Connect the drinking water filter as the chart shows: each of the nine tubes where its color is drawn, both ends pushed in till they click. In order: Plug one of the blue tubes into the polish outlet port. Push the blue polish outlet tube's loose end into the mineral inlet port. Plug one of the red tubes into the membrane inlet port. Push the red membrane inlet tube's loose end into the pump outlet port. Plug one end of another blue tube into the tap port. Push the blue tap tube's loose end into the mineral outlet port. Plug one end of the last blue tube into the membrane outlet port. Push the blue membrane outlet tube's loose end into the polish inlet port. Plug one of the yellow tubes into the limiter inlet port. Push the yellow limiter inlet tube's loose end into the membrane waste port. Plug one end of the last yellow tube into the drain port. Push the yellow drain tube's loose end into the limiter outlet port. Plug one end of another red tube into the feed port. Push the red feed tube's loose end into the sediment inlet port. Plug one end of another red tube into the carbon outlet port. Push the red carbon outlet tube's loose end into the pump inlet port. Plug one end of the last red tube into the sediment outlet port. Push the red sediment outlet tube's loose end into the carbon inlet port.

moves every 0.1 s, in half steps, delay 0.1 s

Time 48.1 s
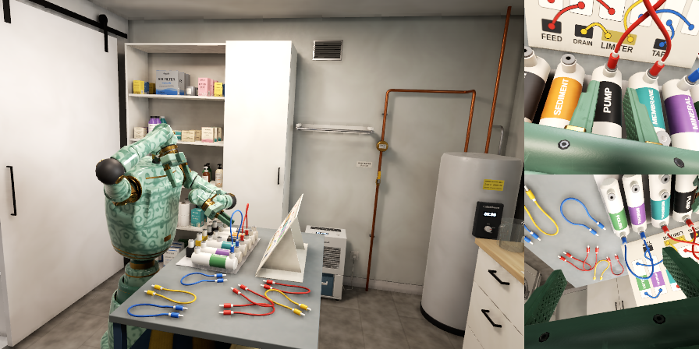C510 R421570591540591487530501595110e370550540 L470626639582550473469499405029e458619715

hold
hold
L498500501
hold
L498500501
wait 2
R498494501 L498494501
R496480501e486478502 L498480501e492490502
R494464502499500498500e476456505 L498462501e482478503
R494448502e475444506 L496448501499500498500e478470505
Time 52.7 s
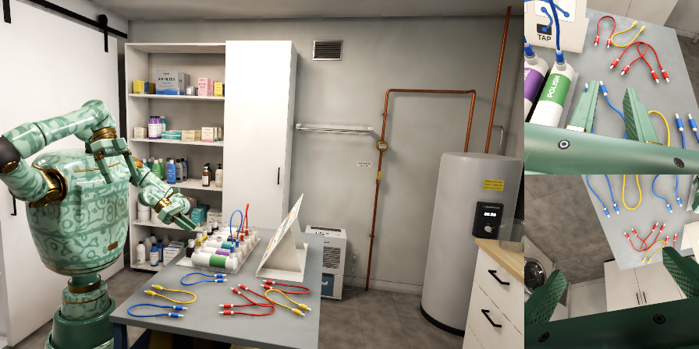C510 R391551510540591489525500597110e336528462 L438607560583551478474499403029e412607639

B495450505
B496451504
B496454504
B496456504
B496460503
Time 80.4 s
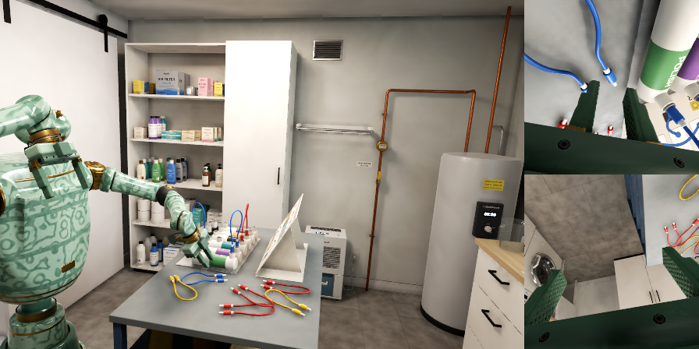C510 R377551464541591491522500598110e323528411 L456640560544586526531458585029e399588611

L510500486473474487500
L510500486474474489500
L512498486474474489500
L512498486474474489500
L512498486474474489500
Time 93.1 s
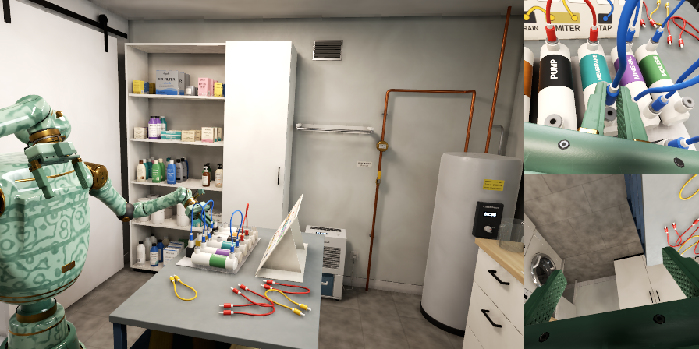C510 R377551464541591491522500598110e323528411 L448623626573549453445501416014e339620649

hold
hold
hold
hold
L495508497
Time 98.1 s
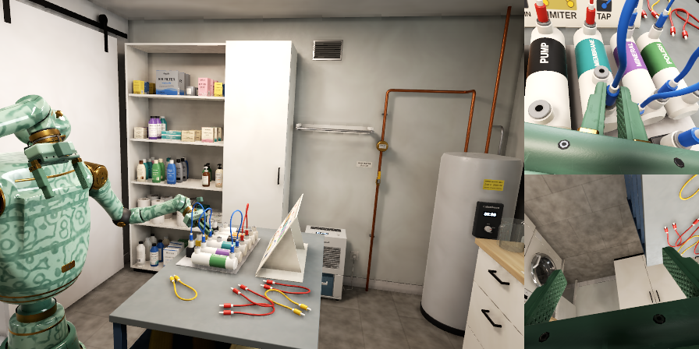C510 R377551464541591491522500598110e323528411 L447632624574547452446501416014e336625643

hold
hold
hold
hold
hold
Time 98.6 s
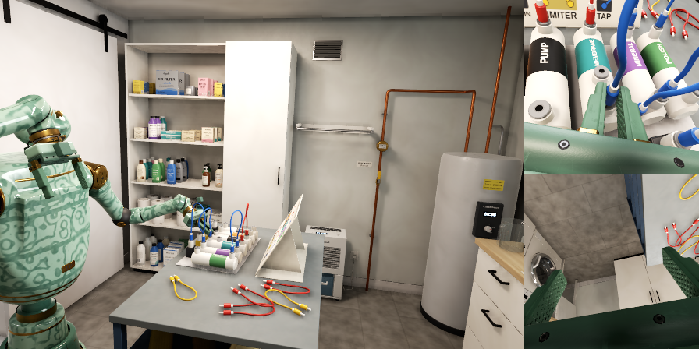C510 R377551464541591491522500598110e323528411 L447632624574547452446501416014e336625643

hold
hold
hold
hold
hold
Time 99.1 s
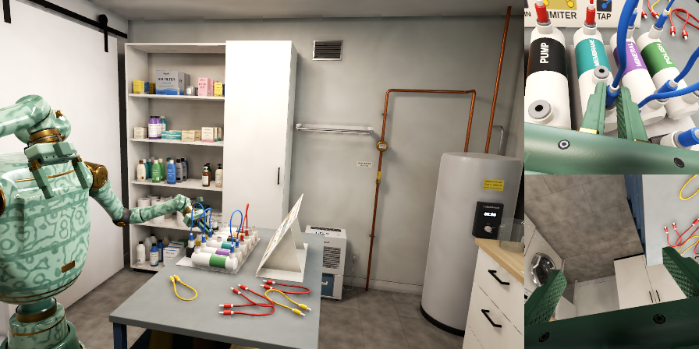C510 R377551464541591491522500598110e323528411 L447632624574547452446501416014e336625643

hold
hold
hold
hold
hold
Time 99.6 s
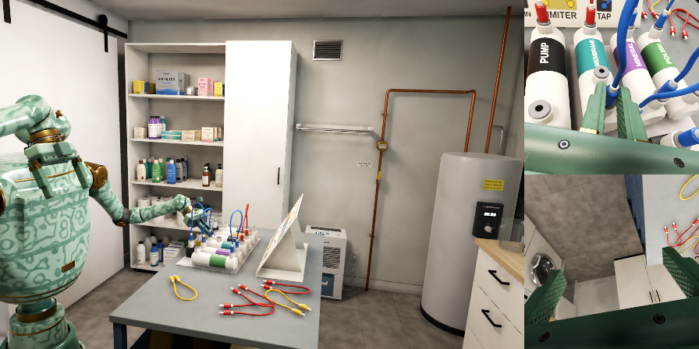C510 R377551464541591491522500598110e323528411 L447632624574547452446501416014e336625643

hold
hold
hold
hold
hold
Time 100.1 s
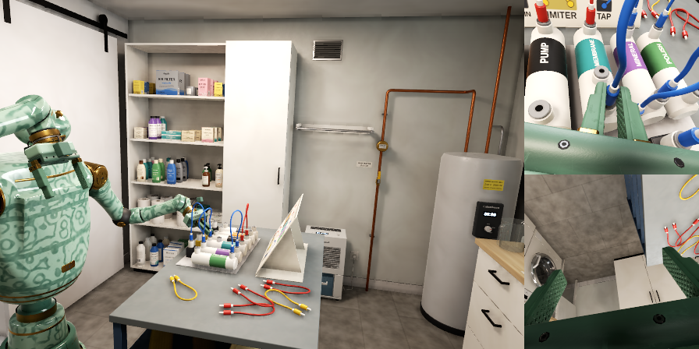C510 R377551464541591491522500598110e323528411 L447632624574547452446501416014e336625643

hold
hold
hold
hold
hold
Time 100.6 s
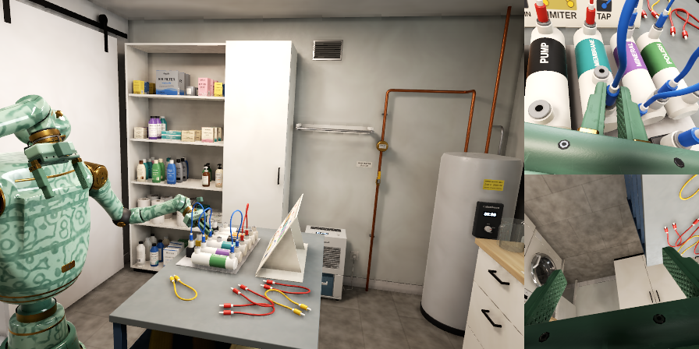C510 R377551464541591491522500598110e323528411 L447632624574547452446501416014e336625643

hold
hold
hold
hold
hold
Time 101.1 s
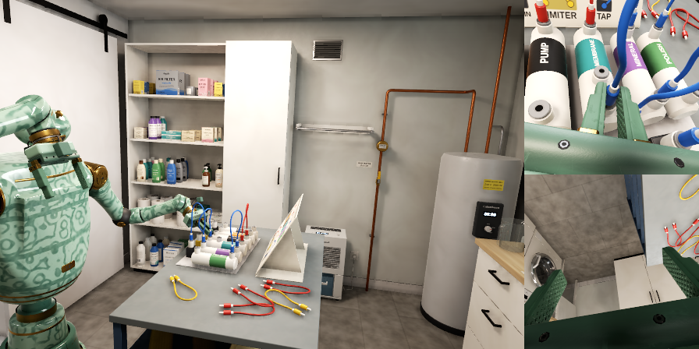C510 R377551464541591491522500598110e323528411 L447632624574547452446501416014e336625643

hold
L500500500500500500512
hold
hold
L486498502500502500500
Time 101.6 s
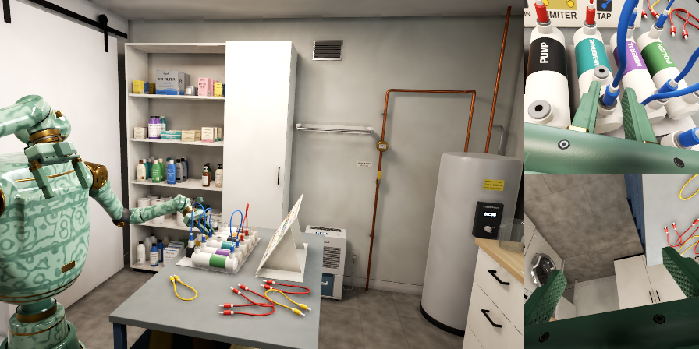C510 R377551464541591491522500598110e323528411 L447632624574547453446501416026e336625643

L470496503499506503500
L457504497499512503500
L453514485501520502500e474500504
L466518477501518504500e485504498
L487514477503512503500
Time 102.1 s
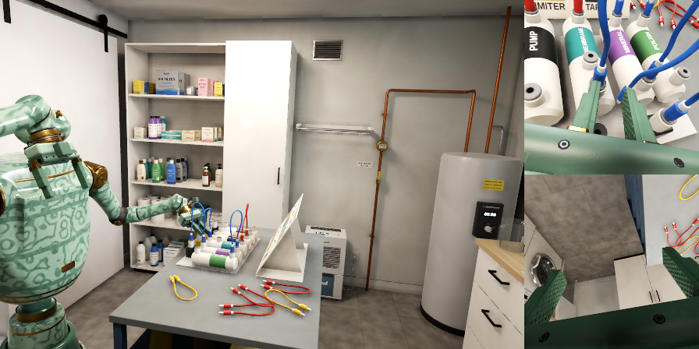C510 R377551464541591491522500598110e323528411 L439634623569548447439500421026e331624645

L498508482
hold
hold
hold
hold
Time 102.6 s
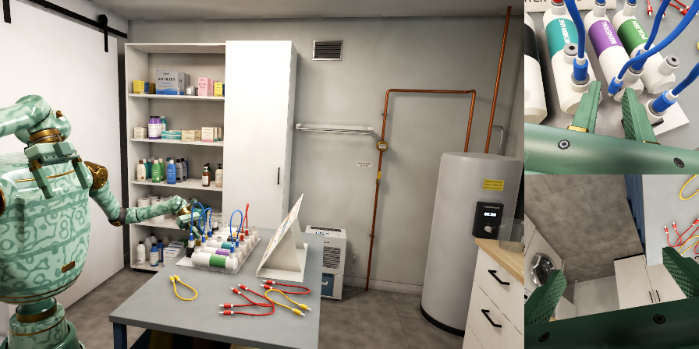C510 R377551464541591491522500598110e323528411 L437636619566550444435500424026e331625645

hold
hold
hold
hold
hold
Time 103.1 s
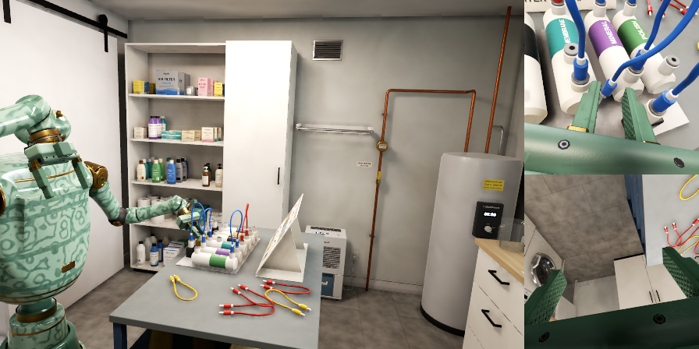C510 R377551464541591491522500598110e323528411 L437636619566550444435500424026e331625645

hold
hold
hold
hold
hold
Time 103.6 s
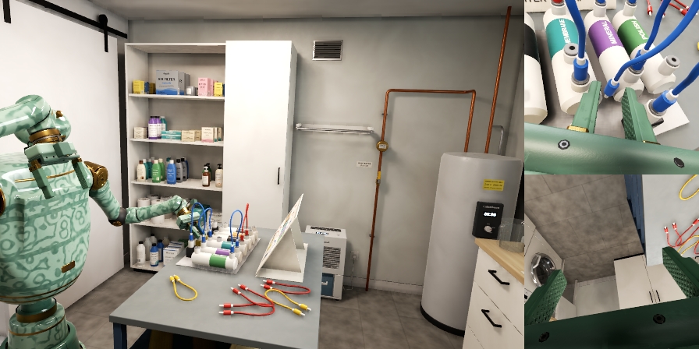C510 R377551464541591491522500598110e323528411 L437636619566550444435500424026e331625645

hold
hold
hold
hold
hold
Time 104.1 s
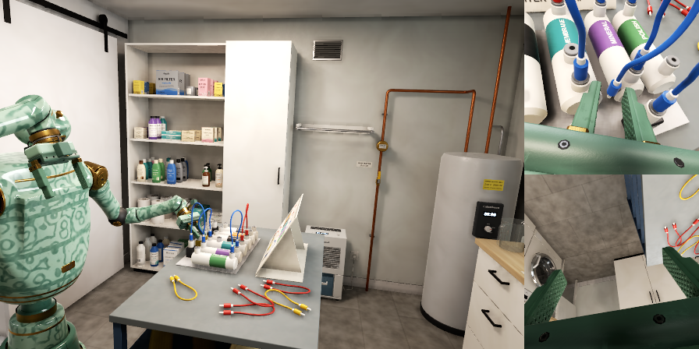C510 R377551464541591491522500598110e323528411 L437636619566550444435500424026e331625645

hold
hold
hold
hold
hold
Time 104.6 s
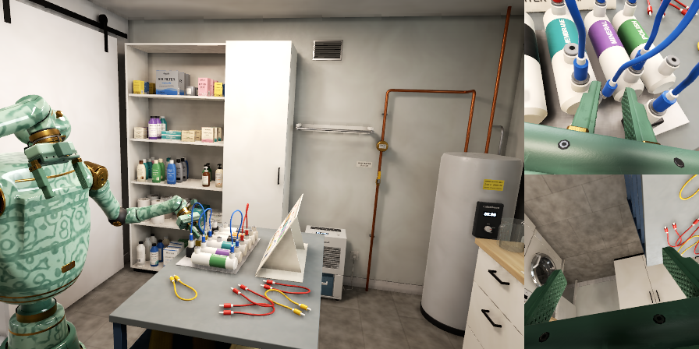C510 R377551464541591491522500598110e323528411 L437636619566550444435500424026e331625645

hold
hold
hold
hold
hold
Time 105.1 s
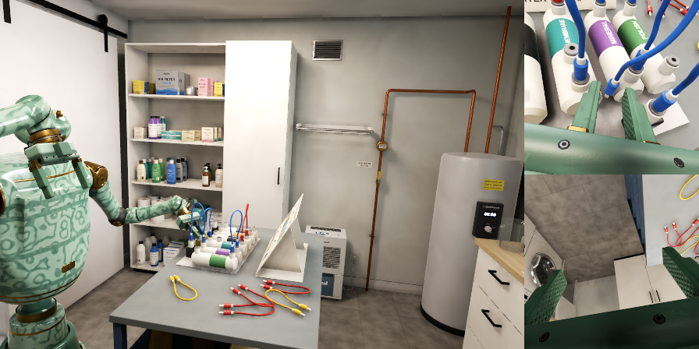C510 R377551464541591491522500598110e323528411 L437636619566550444435500424026e331625645

hold
hold
hold
hold
hold
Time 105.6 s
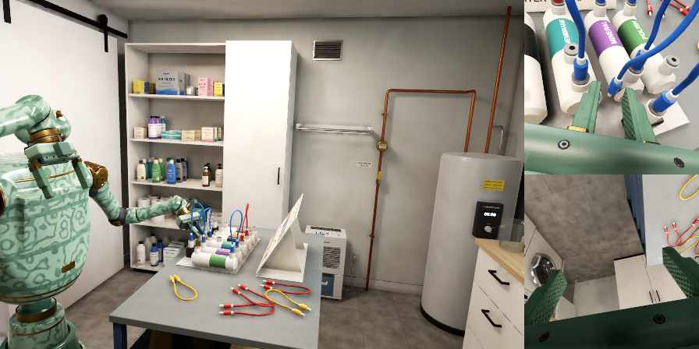C510 R377551464541591491522500598110e323528411 L437636619566550444435500424026e331625645

hold
hold
L501502496504512501500
L504504492509522503500
L505504490512528505500
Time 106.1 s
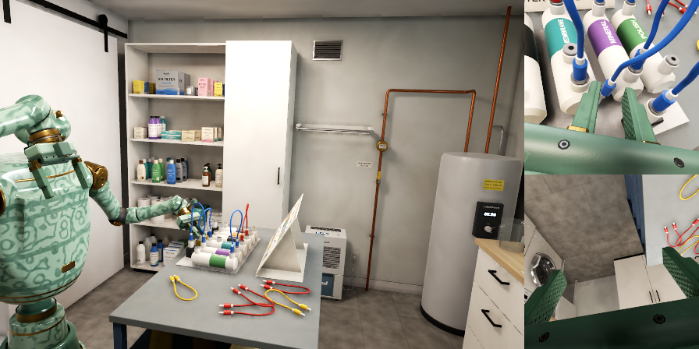C510 R377551464541591491522500598110e323528411 L438636619562552441431502428026e334623647

L505506488514530504500
L507506487514532504500
L507506487513528502500
L505506490509518501500
L503508491
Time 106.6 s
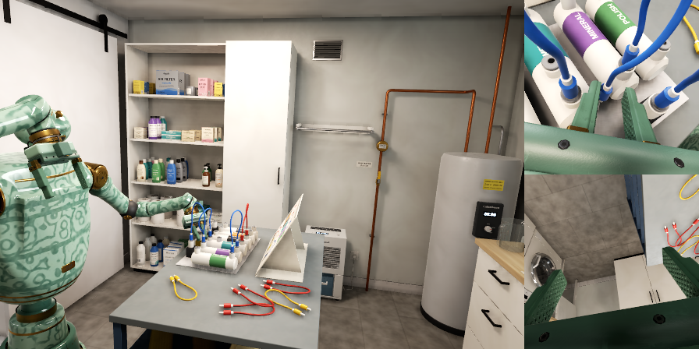C510 R377551464541591491522500598110e323528411 L439638616546560434415506447026e343617651

L505508490
L505508490
L506508492
L505506494
hold
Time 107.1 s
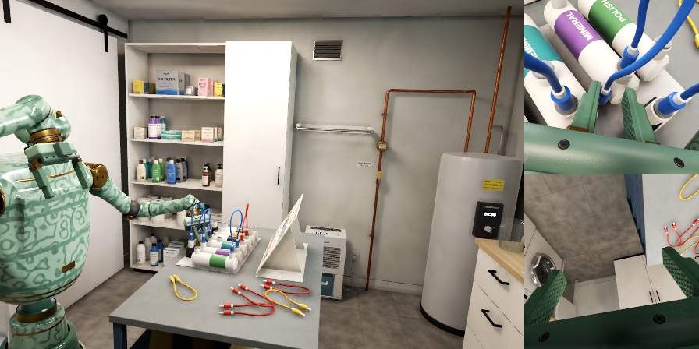C510 R377551464541591491522500598110e323528411 L441640613543561434414507450026e345617649

L499500498
L499500498500500500475
hold
hold
hold
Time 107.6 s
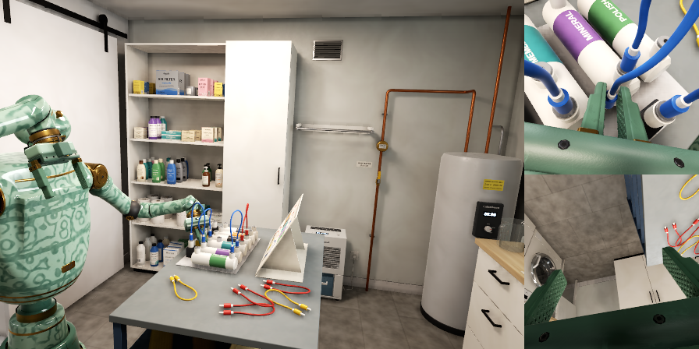C510 R377551464541591491522500598110e323528411 L441640613543561434414507450014e345617649

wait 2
Le499492509
Le497466530
Le496442547
Le499432551
L498500501498500501500e504430545
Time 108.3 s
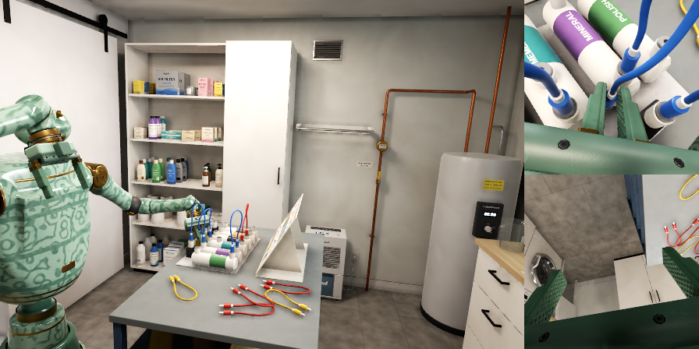C510 R377551464541591491522500598110e323528411 L441640613543562434414507450014e345611655

Le508428539
Le512430532
L498500501e510448520
hold
hold
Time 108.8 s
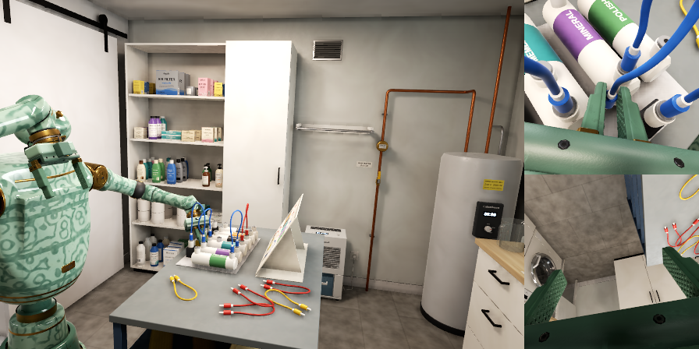C510 R377551464541591491522500598110e323528411 L441640613543561434414506449014e348593664

hold
L495492504492496494500
L492484509483492486500
L490480514479490481500
L490478516476488478500
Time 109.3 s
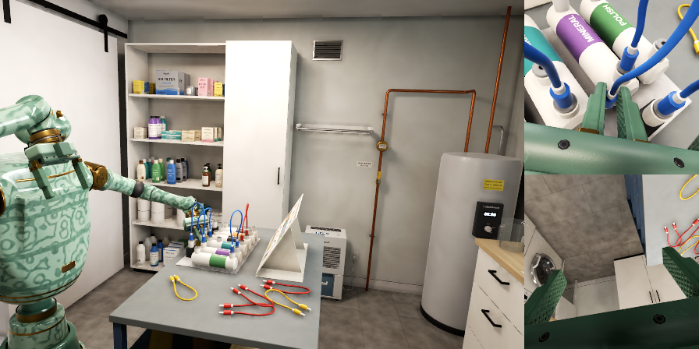C510 R377551464541591491522500598110e323528411 L440638614549553431416508446014e342596664

L489476518474486477500
L489476518474486477500
L488476521474484479500
L486476521476484478500
L483476520478482477500
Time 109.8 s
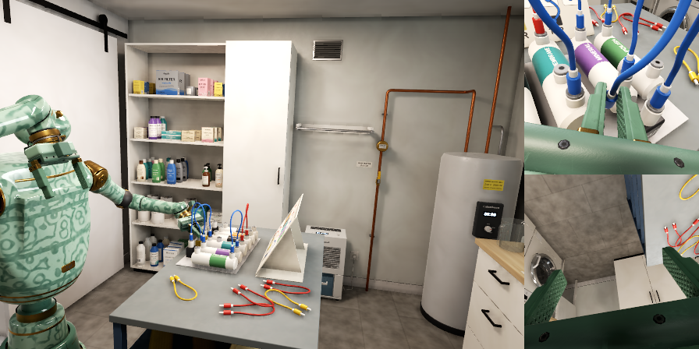C510 R377551464541591491522500598110e323528411 L438633619565529429425510435014e330608659

L481476521479480479500
L481476525481478481500
L477474528486476483500
L475474529490472488500
L472474530493470492500
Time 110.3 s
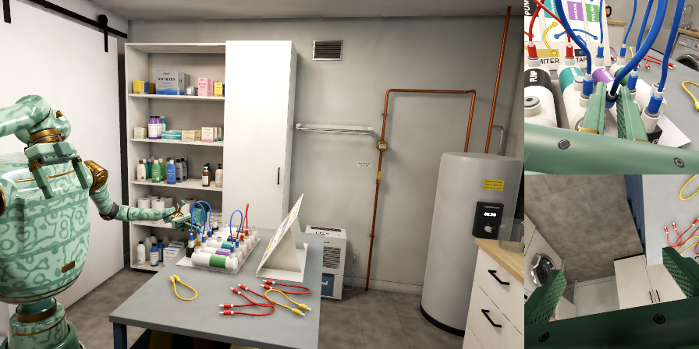C510 R377551464541591491522500598110e323528411 L432626626582504442442510419014e313621647

L467474529496470495500
L465476528500472500500
L462476518504476505500
L458478507504482507500
L457484488501494510500
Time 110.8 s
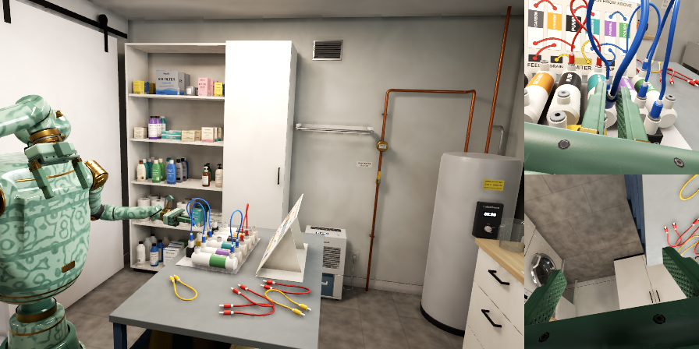C510 R377551464541591491522500598110e323528411 L424621633593503463463509408014e300617646

L458490471498504513500
L463496455496512514500
L470500444495518512500
L483504438495520510500
L494506433496520508500
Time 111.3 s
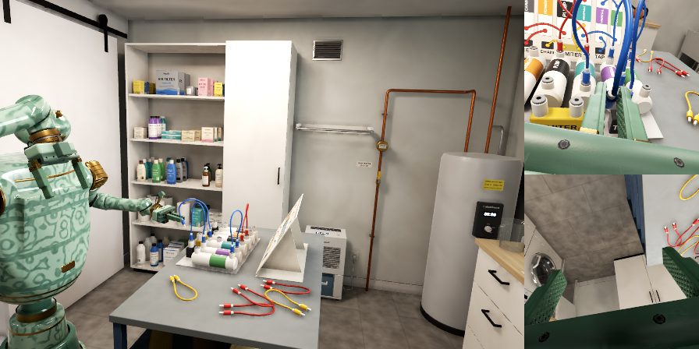C510 R377551464541591491522500598110e323528411 L413619623590513458457503410014e292603653

L508508432497516503500
L525508433496510499500
L542508439496500495500
L552508446500494494500
L557506453502486493500
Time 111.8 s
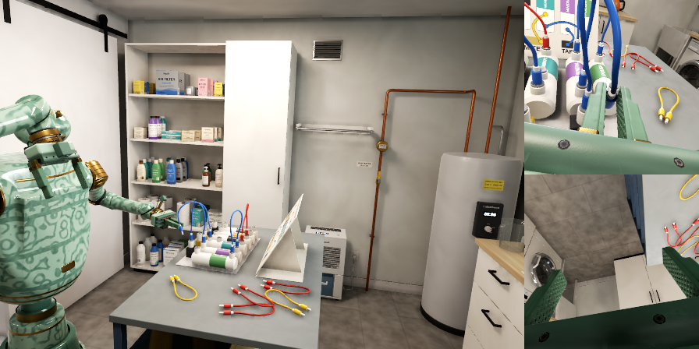C510 R377551464541591491522500598110e323528411 L419621606586512450450500413014e307603660

L559506461502482493500
L557506469503478495500e608484518
L553504475505474496500e594504500
L548504479506472500500e577522486
L543502482508472504500
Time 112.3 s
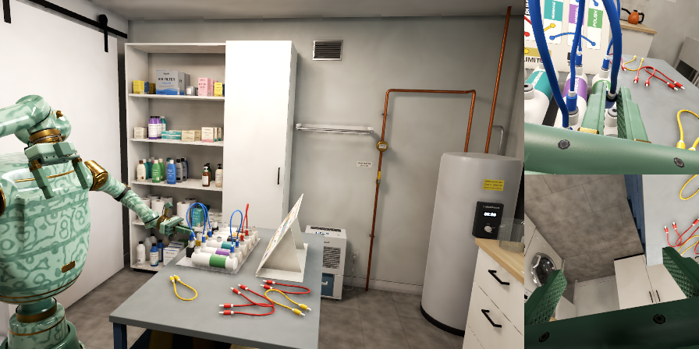C510 R377551464541591490522500598110e323528411 L434622596594508467467505406014e334601663

L535502485506470506500
L527500485505470509500
L519500488504472511500
L515498489502472514500
L510498493501472516500
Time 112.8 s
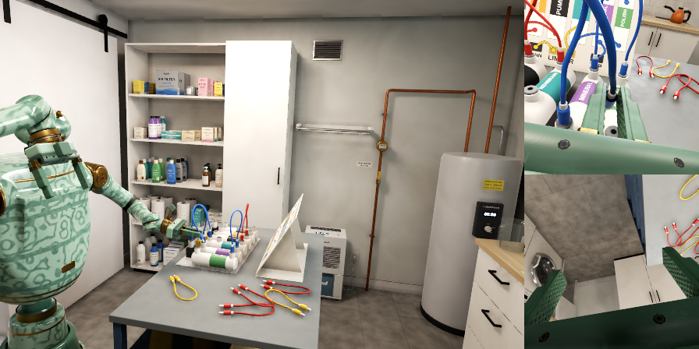C510 R377551464541591491522500598110e323528411 L442623593598515491490507401014e343612655

L506498494499472517500
L503500497499472517500
L499498498498470520500
L498498501496470520500
L496498501493472519500
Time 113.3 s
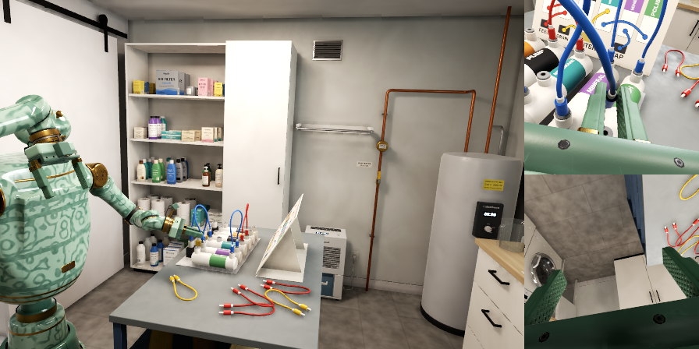C510 R377551464541591490522500598110e323528411 L443622591593533518517507402014e354624638

L495498504491472519500e540512454
L494498506490470520500
L492500507489470518500
L490500507489472518500
L490500507490474516500
